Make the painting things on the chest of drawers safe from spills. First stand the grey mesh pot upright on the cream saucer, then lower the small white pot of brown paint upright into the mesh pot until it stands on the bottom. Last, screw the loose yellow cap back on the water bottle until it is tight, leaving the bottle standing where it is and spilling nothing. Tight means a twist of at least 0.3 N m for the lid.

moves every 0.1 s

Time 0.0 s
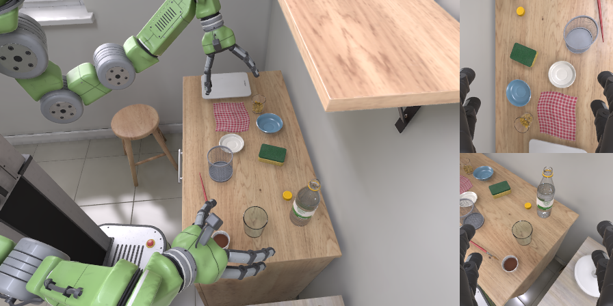C553 R503635299553563556574498433126t518426647i518574647m482574647r482426647e408638283 L502636419532590471405530491126t518574647i518426647m482426647r482574647e421619410

R499499500 L499499500t500499500i500501500m500501500r500499500
L498502497502502499500t500498501i500502501m500502501r500498501
Re501499500 L497507494504506498500t500488504i500518505m500518505r500482505e499510496
L494515488508513496500t500498500i500503500m500503500r500497500
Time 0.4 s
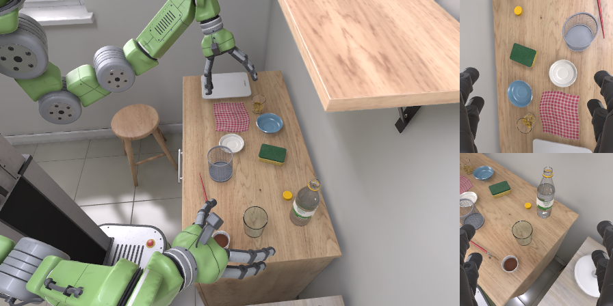C553 R503635299553563556574498433126t518426647i518574647m482574647r482426647e408638283 L502638418532591472405532497118t518568649i518434649m482434649r482566649e421620409

R498500499 L492523482513520494500t500492502i500513503m500513503r500487503
L489531474517528492500t500478502i500533502m500533502r500467502
L488538470520533492500t500500499i500501500m500501500r500499500
L487542468522536493500t500490501i500516501m500516501r500484501
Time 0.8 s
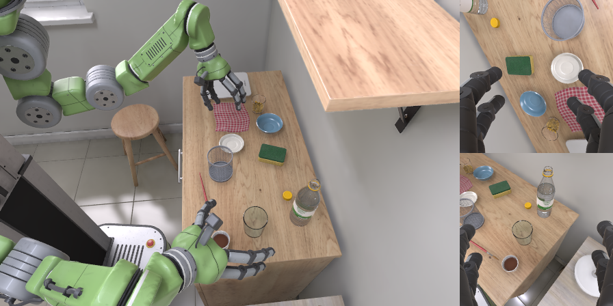C553 R503635299553563556574498433126t518426647i518574647m482574647r482426647e408638283 L498652407533593482418537544092t518558650i518450652m482450652r482550652e413630402

L487542468523537494500t500516496i500476495m500476495r500524495
L487542468523537495500
L487543468523537496500
L488540470521534498500
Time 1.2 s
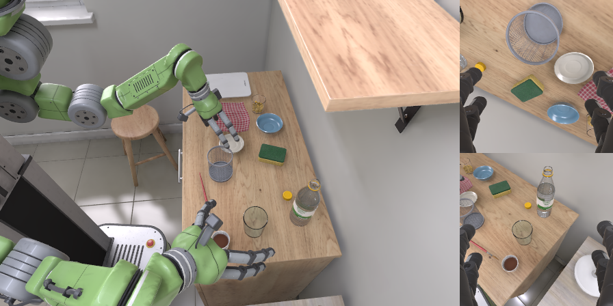C553 R503635299553563556574498433126t518426647i518574647m482574647r482426647e408638283 L492670394534594496457519588122t518569647i518432647m482432647r482568647e402640393

L489535474519531499500
L491526480515524500500
L494518486510516500500
L497509493505508500500
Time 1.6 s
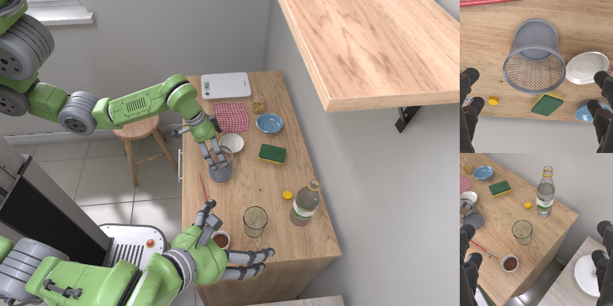C553 R503635299553563556574498433126t518426647i518574647m482574647r482426647e408638283 L490680387534594504486500599124t518570647i518430647m482430647r482570647e395644391

L498504498
hold
L499499500500500500500
L499499500
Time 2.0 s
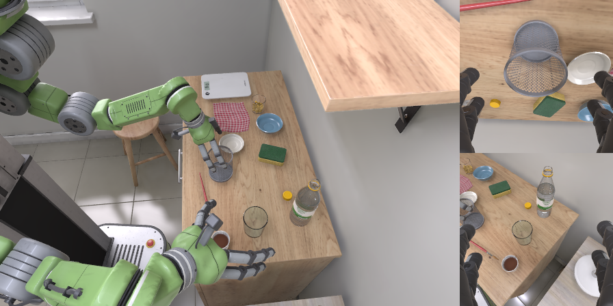C553 R503635299553563556574498433126t518426647i518574647m482574647r482426647e408638283 L489681387534594505487500599124t518570647i518430647m482430647r482570647e395644390

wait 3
L498499501
hold
hold
Lt500499500
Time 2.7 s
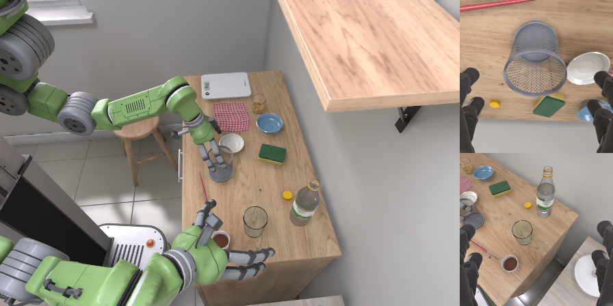C553 R503635299553563556574498433126t518426647i518574647m482574647r482426647e408638283 L489680387534594505487500599124t518570647i518430647m482430647r482570647e394644391

L500503500t500493500i500505500m500505500r500495500
L502507500t500488500i500511500m500511500r500489500
L504514500t500489500i500511500m500511500r500489500
L505518501t500492499i500510499m500510499r500490499
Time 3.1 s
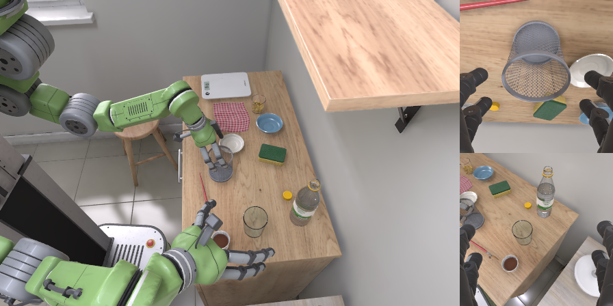C553 R503635299553563556574498433126t518426647i518574647m482574647r482426647e408638283 L491685387534594505487500599102t518558647i518441647m482441647r482559647e395645390

L504520501t500495500i500510500m500510500r500490500
L501519500t500496500i500511500m500511500r500489500
L500518500t500495500i500511500m500511500r500489500
L499516500t500493500i500504500m500504500r500496500
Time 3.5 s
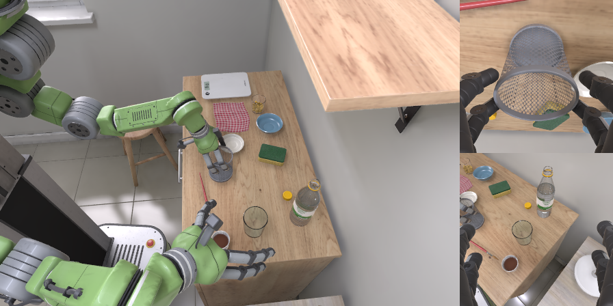C553 R503635299553563556574498433126t518426647i518574647m482574647r482426647e408638283 L492693387534594505487500599084t518552646i518453647m482453647r482547647e395649390

L499512500t500492500i500504500m500504500r500496500
Re501499500 L499508500t500501501i500505500m500505500r500495500e500509500
Lt500492500i500520498m500520498r500480498
Lt500499500i500501500m500501500r500501500
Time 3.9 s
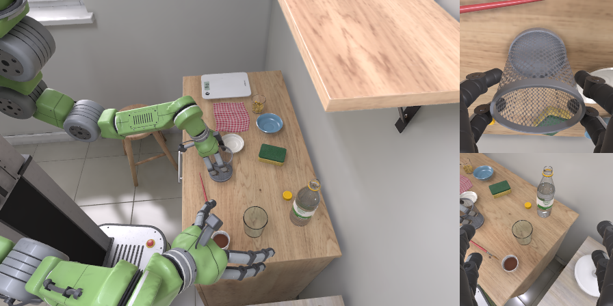C553 R503635299553563556574498433126t518426647i518574647m482574647r482426647e408638283 L492696387534594505487500599076t518549647i518457647m482457647r482545647e395652391

Lt500499500i500501500m500501500r500498500
Lt500491499i500515498m500515498r500483498
Lt500482498i500528495m500528495r500470495
Lt500477497i500535492m500535492r500464492
Lt500483498i500527495m500527495r500472495
Lt500489499i500519497m500519497r500479497
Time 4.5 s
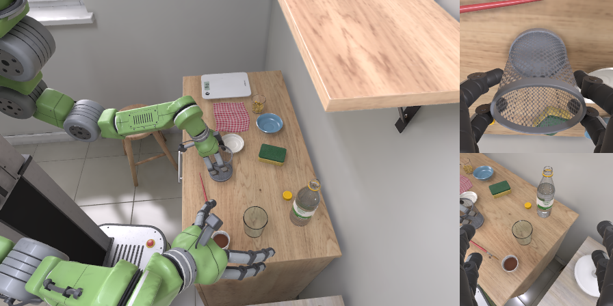C553 R503635299553563556574498433126t518426647i518574647m482574647r482426647e408638283 L492696387534594505487500599071t519545647i518459646m482459647r482544646e395651391

Lt500494500i500512499m500511499r500487499e499495500
L499496501t500497500i500508499m500508499r500490500
L498491501t500498500i500506500m500506500r500492500
L498484500t500498500i500505500m500505500r500493500
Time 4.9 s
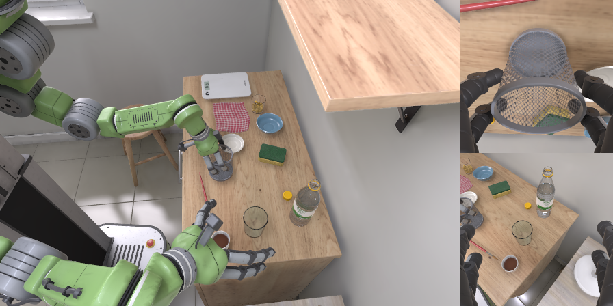C553 R503635299553563556574498433126t518426647i518574647m482574647r482426647e408637283 L492695387534594505487500599073t519547647i518458647m482458647r482546647e395650391

L500477502
L502474509499499500500t500496500i500509499m500508499r500489499
L505474518499497500500t500494500i500512499m500511499r500486499
L507478527500496501500t500493500m500512499r500485499
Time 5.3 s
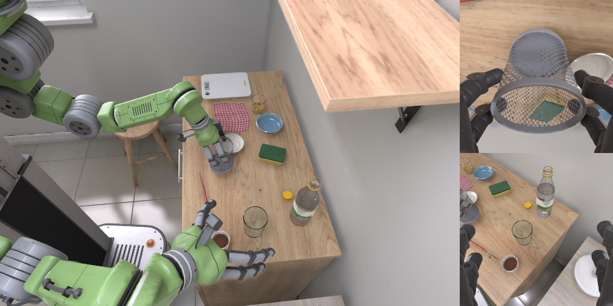C553 R503635299553563556574498433126t518426647i518574647m482574647r482426647e408637283 L493685391534594504485501599073t519547647i518458647m482458647r482545646e397647391

L509483531500495501500i500511499m500511499r500487499
L508489527500496501500t499495500i500510499m500509499r500489499
L505493519500497500500t499496500i500508499m500508499r500490500
L502497510t499497500r500491500
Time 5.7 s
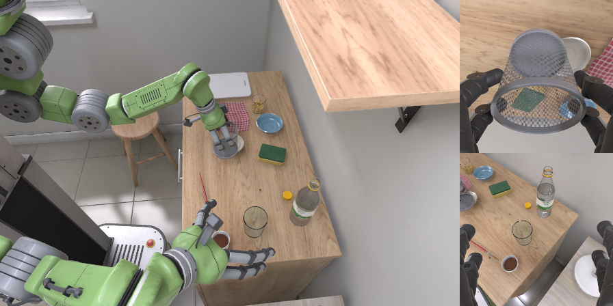C553 R503635299553563556574498433126t518426647i518574647m482574647r482426647e408637283 L496680401532594506480501598073t518546647i518458647m482458647r482545646e402644393

Lt500497500i500507500m500507500
L499499500501500500500i500508500m500508500
Lt500495500i500509499m500509499r500488499
Lt500493500i500512499m500511499r500486499
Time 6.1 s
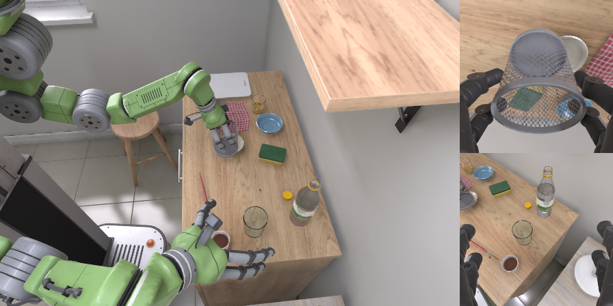C553 R503635299553563556574498433126t518426647i518574647m482574647r482426647e408637283 L497680402532594507479500598073t518547647i518458647m482458647r482546647e403644393

L499499501m500512499r500485499
L501501506m500511499r500487499
L503505513t500495500i500510499m500510499r500488499
L506510523i500509499m500509499r500489499
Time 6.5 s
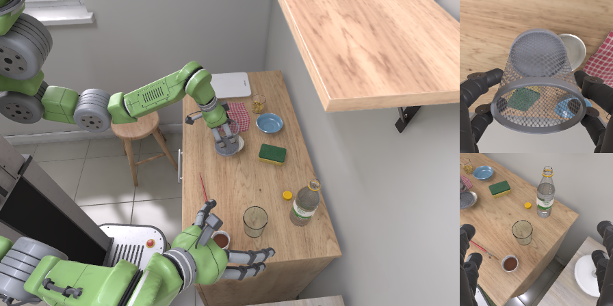C553 R503635299553563556574498433126t518426647i518574647m482574647r482426647e408637283 L497681404532594507479500598073t519546647i518458647m482458647r482545647e404644394

L508515530t500496500m500508499
L509516530r500490500
L507515523
L503512513
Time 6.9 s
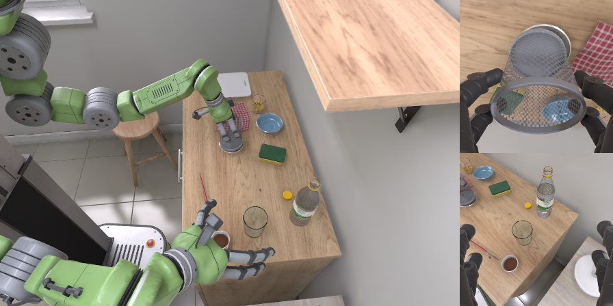C553 R503635299553563556574498433126t518426647i518574647m482574647r482426647e408637283 L501688416532595507479500598073t519547647i518458647m482458646r482546647e407646397

L500509505t500495500m500509499r500487499
L498506500t500494500i500510499m500510499r500486499
L498503500i500511499m500511499
Lm500510499r500487499
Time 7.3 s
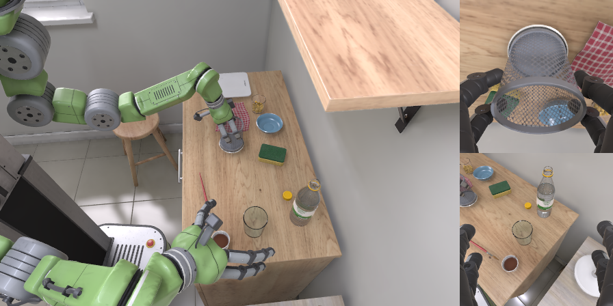C553 R503635299553563556574498433126t518426647i518574647m482574647r482426647e408637283 L502691417532594507479500598073t519547647i518458647m482458646r482545647e407647397

L499500500i500510499r500488499
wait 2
R499499500 Lt500498500i500505500m500505500r500494500
Lt500501500i500501500m500501500r500500501
Li500499500m500499500r500501500
Lt500501500i500498500m500498500r500501500
Lt500502500i500497500m500497500r500502500
Lt500503500i500497500m500497500r500502500
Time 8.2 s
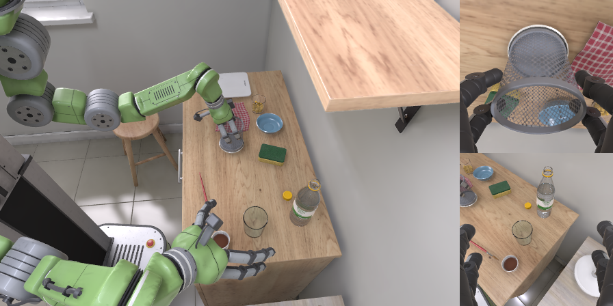C553 R503635299553563556574498433126t518426647i518574647m482574647r482426647e408637283 L502691417532594507479500598077t519549647i518456647m482456646r482548647e407647397

Lt500508500i500489500m500489500r500508500
Lt500505500i500490500m500490500r500506500
hold
hold
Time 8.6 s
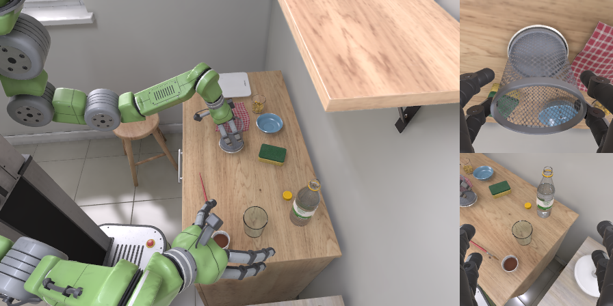C553 R503635299553563556574498433126t518426647i518574647m482574647r482426647e408637283 L502691417532594507479500598092t519555647i518447647m482447647r482554647e407647397

Li500499500
hold
L499497500
L499493500
L499486500
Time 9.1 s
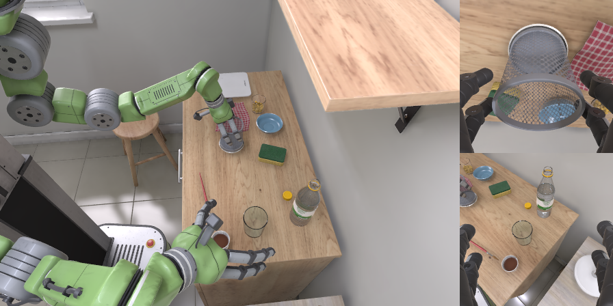C553 R503635299553563556574498433126t518426647i518574647m482574647r482426647e408637283 L502690417532594507479500598093t519554647i518445647m482446647r482554647e407647397

L499479500
L499474500
L499472500e505486501
L499476500
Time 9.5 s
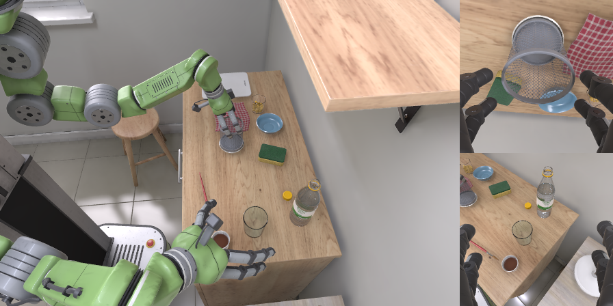C553 R503635299553563556574498433126t518426647i518574647m482574647r482426647e408637283 L502681417532594507479500598093t519554647i518445647m482446647r482554647e409643398

L499482500
L499490500
hold
hold
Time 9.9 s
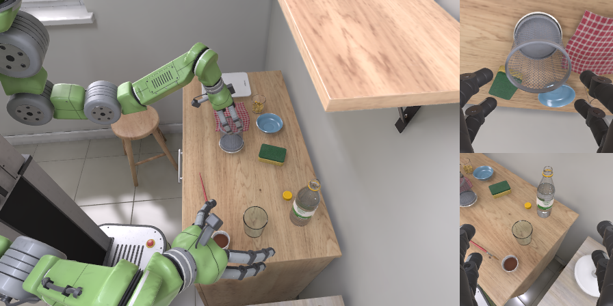C553 R503635299553563556574498433126t518426647i518574647m482574647r482426647e407637283 L502676417532594507479500598093t519554647i518445647m482446647r482554647e410641398

hold
R498499493500502500500 L498499493500501500500t500494500i500505500m500506500r500495500
R497499485500503500500 L497498484500503501500t500489500i500511500m500511500r500490500
R497499471500506500500 L495496471501506503500t500489500i500512500m500512500r500489500
R497499459500509500500 L493495459501508504500t500492500i500512500m500512500r500489500e501500489
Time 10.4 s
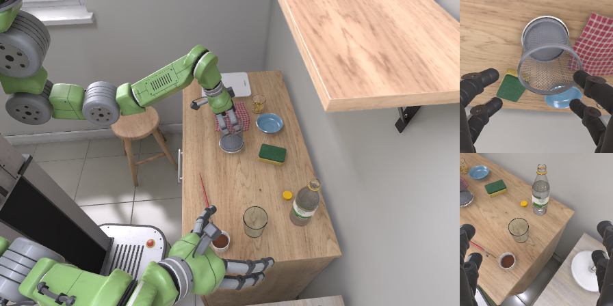C553 R503635295555563555572498430126t518426647i518574647m482574647r482426647e407636282 L501675413531595506482500598080t519547647i518452647m482452646r482548647e409640396

R496500453500511500500 L491494447501511505500i500512500m500512500r500488500
R496500454500511500500 L491495439501512506500t500497500i500512500m500512500r500488500
R497499465500508500500 L491495437501513506500t500495500i500512500m500512500r500488500e506496483
R498499478499505500500 L490497437500513506500t500491500i500512500m500512500r500488500e508497483
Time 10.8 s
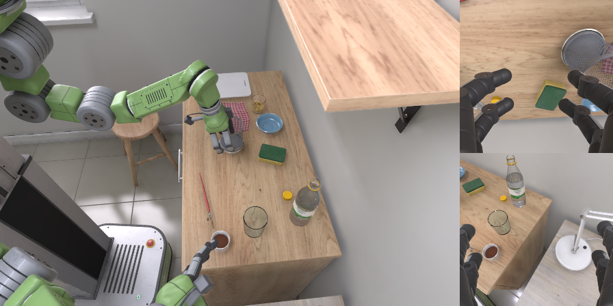C553 R502635275563563546560499420126t518426647i518574647m482574647r482426647e405637277 L497673387524597504500496600057t519540647i518467647m482467647r482533647e410639390

R498500491499503500500 L490497437500513506500t500488500i500512500m500512500r500488500
L491499438500513506500t500488500i500513500m500512500r500487500
L491502438499514506500t500487500i500506500m500505500r500494500
R499499501 L491505439499513506500t500488500i500505500m500505500r500494500
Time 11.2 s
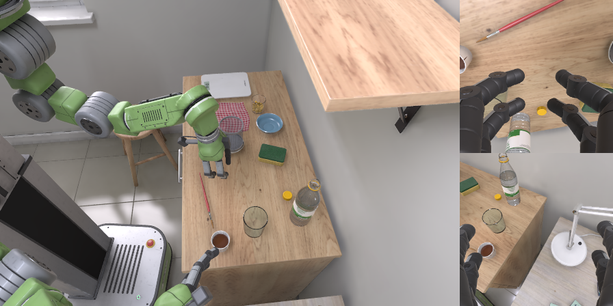C553 R501635272564563544558498419126t518426647i518574647m482574647r482426647e405637277 L493673361516599501519496598030t519526647i518480647m482480647r482520647e413637382

L491511441498513505500t500493498i500511497m500510497r500489497
R499499500 L491519443498512505500t500498500i500502500m500502500r500498500
L491528446498512504500t500495498i500505498m500505498r500495498
L492533449498511504500t500487496i500514494m500514495r500486494
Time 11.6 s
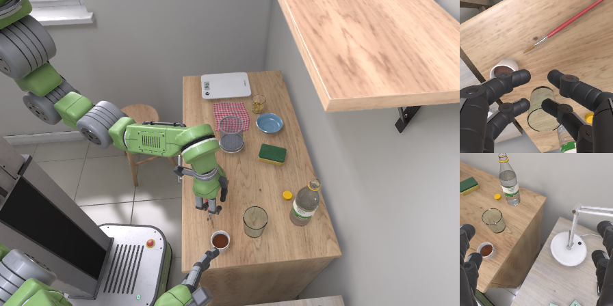C553 R502635272564563544558498419126t518426647i518574647m482574647r482426647e405637277 L489681337508600498536499593017t519519646i518486646m482485646r482515646e418638373

L493532455498510503500t500499500i500499500m500500501r500501500
L494528462498508502500t500503502i500494502m500495502r500506502
L496520473498506502500
L497512483498504501500
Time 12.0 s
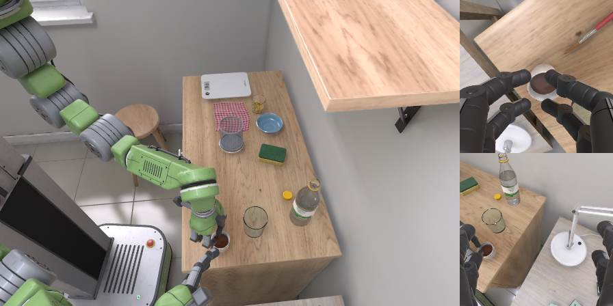C553 R502635272564563544558498419126t518426647i518574647m482574647r482426647e405637277 L487693320503600496547502588016t519517647i518485646m482485646r482515646e421640365

L499506493
hold
hold
L499499502
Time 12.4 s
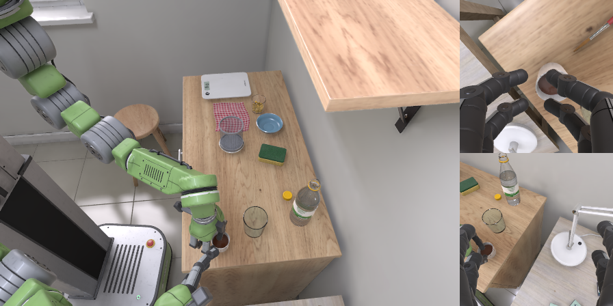C553 R501635272564563544558498419126t518426647i518574647m482574647r482426647e405637277 L487694318503600495549503587019t519517647i518483646m482484646r482517647e421641364

hold
hold
R498499502
R498498502
R498498502 L499499502
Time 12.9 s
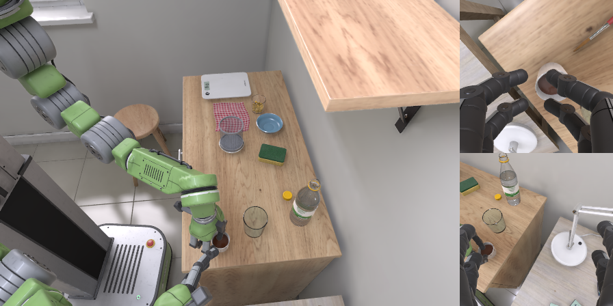C553 R501635272564563544558498419126t518426647i518574647m482574647r482426647e405637277 L487694318503600495548503587019t519517647i518483646m482483646r482517647e421641364

hold
hold
hold
L499502501
L499506501
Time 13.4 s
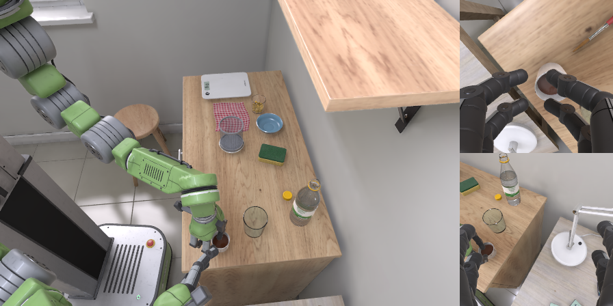C553 R501635272564563544558498419126t518426647i518574647m482574647r482426647e405637277 L487694318503600495548503587019t519517647i518483646m482483646r482517647e421641364

L499511501
L499515501e500503501
L499516501
L499514501
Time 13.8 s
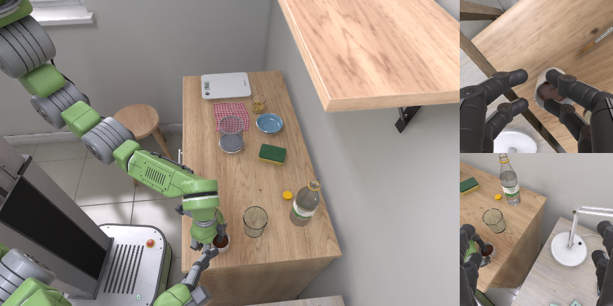C553 R501635272564563544558498419126t518426647i518574647m482574647r482426647e404636277 L487699318503600495548503587019t519517647i518483646m482483646r482517647e421643365

L499510501
L499506501
hold
hold
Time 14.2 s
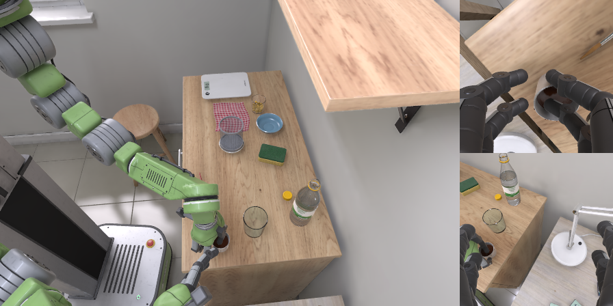C553 R501635272564563544558498419126t518426647i518574647m482574647r482426647e404636277 L487704318503600495548503587019t519517647i518483646m482483646r482517647e421644365

hold
Lt500497500i500501501m500500501r500500501
Lt500482500i500502503m500502503r500500504
Lt500463496i500503507m500502508r500494507
Lt500452488i500502508m500502508r500494508
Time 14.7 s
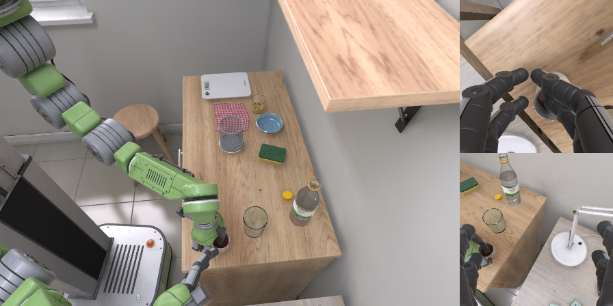C553 R501635272564563544558498419126t518426647i518574647m482574647r482426647e404636277 L487703318503600495548503587000t519494647i518482652m482483652r482517652e421644365

Lt500460485i500507505m500507505r500492504
Lt500474486i500510501m500507501r500494501
Li500514500m500505500r500495500
Lt500487490i500515500m500504500
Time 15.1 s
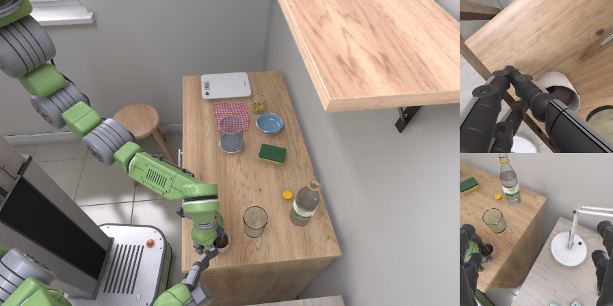C553 R501635272564563544558498419126t518426647i518574647m482574647r482426647e404636277 L487703318503600495548503587000t519478644i518469657m482489655r482511655e421644365

Li500515500
Lt500504500i500495500m500502500r500505500
Lt499505501i500495500r500505500
Lt499506501
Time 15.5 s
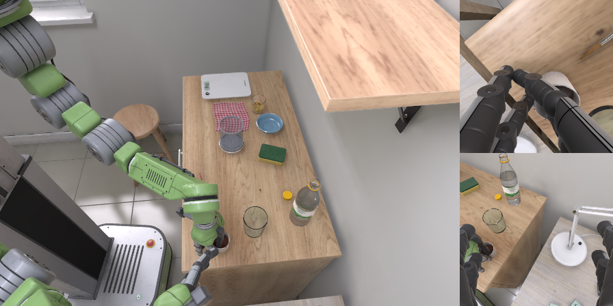C553 R501635272564563544558498419126t518426647i518574647m482574647r482426647e404636277 L487703318503600495548503587002t519483645i518465658m482491655r482513656e421644365

Lt500507502i500495500r500498499
Lt500507503i500495500r500495498
Lt500508503r500494498
Lt500508503i500495500r500495498
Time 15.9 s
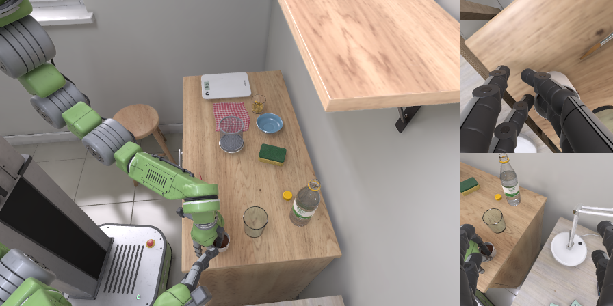C553 R501635272564563544558498419126t518426647i518574647m482574647r482426647e404636277 L487703318503600495548503587013t518490648i518461658m482491655r482510654e421644365

Lt500508502i500495499r500495498
Lt500508502i500495499r500495498
Lt500508502i500495499r500493497
Lt500508502i500495500r500492497
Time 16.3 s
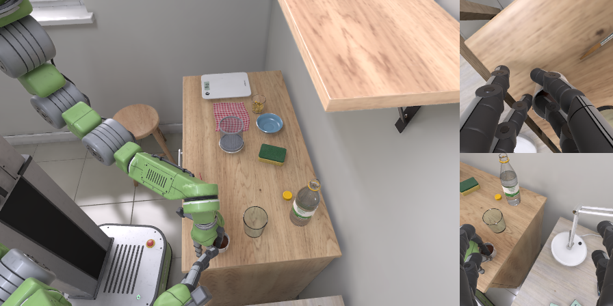C553 R501635272564563544558498419126t518426647i518574647m482574647r482426647e404636277 L487704318503600495548503587025t518502651i518461657m482489656r482506652e421644365

Lt500508502r500491496
Lt500508501r500489496
Lt500514500i500491498r500487494
L499500501t500515500i500491498r500487493
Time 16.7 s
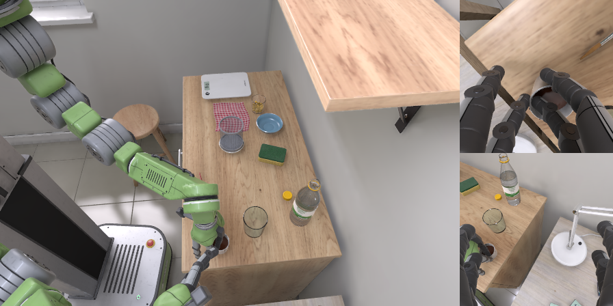C553 R501635272564563544558498419126t518426647i518574647m482574647r482426647e404636277 L487704318503600495548503587045t518514652i518454656m482486656r482501650e421644365

L499500502t500518500i500491498
L500500502t500521500i500492497m500506499r500491495
L500501502t500522499i500492497m500509498r500494497
L500501502t500522498i500492497r500495498
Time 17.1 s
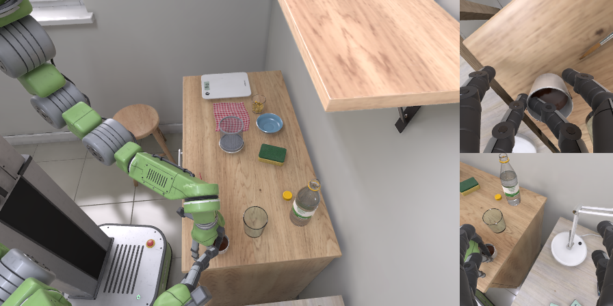C553 R501635272564563544558498419126t518426647i518574647m482574647r482426647e404636277 L487704318503600495548503587079t518539652i518444653m482484657r482498648e421644365

L499501502
L499502503
hold
L500503503
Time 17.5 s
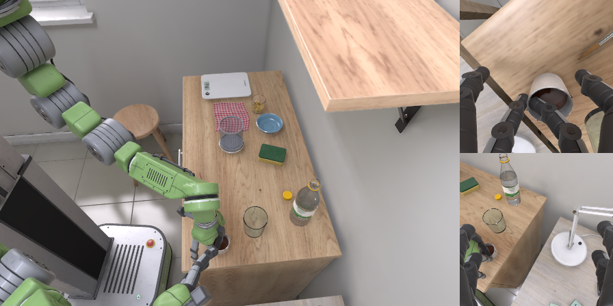C553 R501635272564563544558498419126t518426647i518574647m482574647r482426647e404636277 L487704319504600494548503587095t518550651i518440652m482484657r482499649e421644365

hold
L499504503
hold
L499503502500500501500
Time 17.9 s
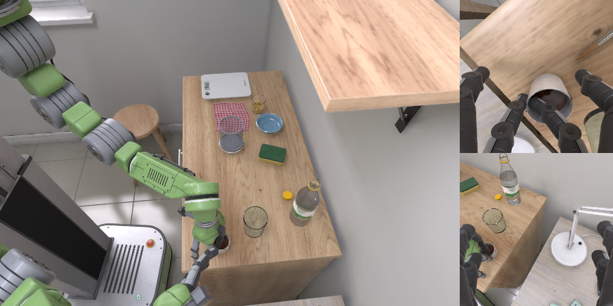C553 R501635272564563544558498419126t518426647i518574647m482574647r482426647e405636277 L488705319504600494549503587095t518550651i518440652m482484657r482498648e421645365

hold
hold
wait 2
L498500501
L498496501
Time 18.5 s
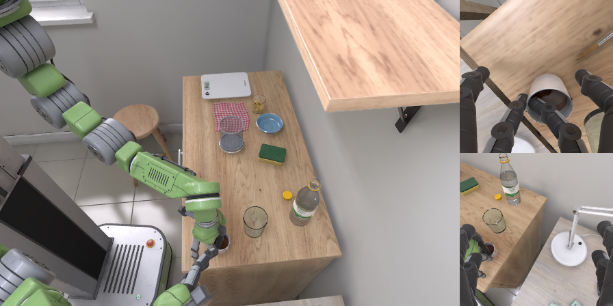C553 R501635272564563544558498419126t518426647i518574647m482574647r482426647e405636277 L487705319503600494548504587095t518550651i518440652m482484657r482498649e421645365

L499491502
L499483503
L499477506500499500500
L500469514499497500500
